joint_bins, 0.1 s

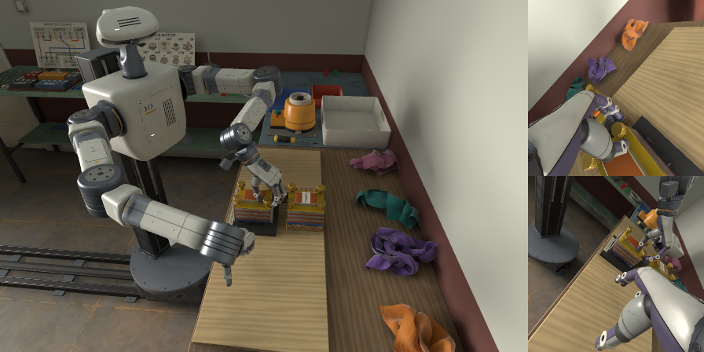R joints 91 34 -94 39 129 -101 -106, 627 -298 142, 0 1 -100, -41 91 0, 96, tips 15 -10 123, 24 103 125, 6 105 125, -10 40 66, -21 39 60. L joints 96 11 -99 93 59 -82 94, 581 -45 131, 0 -1 -100, -99 -13 0, 35, tips 16 -22 124, 24 -72 125, 7 -72 125, -10 -41 65, -21 -40 59. Torso joints 613. Base. Camera 963 -698 807, -41 68 -61, 86 50 -2

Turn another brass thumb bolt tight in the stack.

128 128 128 129 128 129 128 255 128 128 128 128 128 128 128 128 128 128 128 128 128 128 128 127 115 128 110 137 107 157 93 128 128 128 128 128 128 128 128 128 128 128 128 128 129 129 129 128 128 128
